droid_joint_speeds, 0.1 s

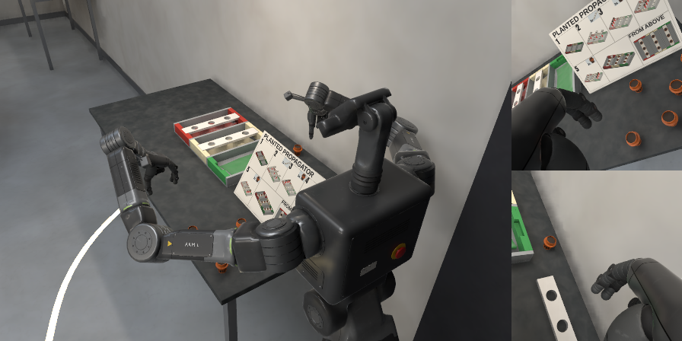R joints 75 45 -59 96 41 -111 83, 539 -325 324, 0 0 -100, 63 -78 0, 68, tips 15 6 124, 23 88 126, 6 88 125, -10 40 66, -21 39 60. L joints 67 41 -31 70 89 -103 -55, 523 296 333, -1 0 -100, -20 98 0, 72, tips 15 -3 124, 24 -90 126, 6 -90 125, -10 -40 66, -21 -39 60. Torso joints 388. Base. Camera -518 636 1157, 68 -45 -59, -55 -84 1

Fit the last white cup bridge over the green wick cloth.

[-0.08, 0.09, 0.03, -0.13, -0.10, -0.02, 0.15, 0.30, 0.000, 0.000, 0.000, 0.000, 0.000, 0.000, 0.000, 0.000, 0.000, 0.000, 0.000, 0.000, 0.000, 0.000, 0.000, 0.00, 0.00, 0.00, 0.00, 0.00, 0.00, 0.00, 0.25, 0.000, 0.000, 0.000, 0.000, 0.000, 0.000, 0.000, 0.000, 0.000, 0.000, 0.000, 0.000, 0.000, 0.000, 0.000, 0.000, 0.000, 0.000, 0.00]
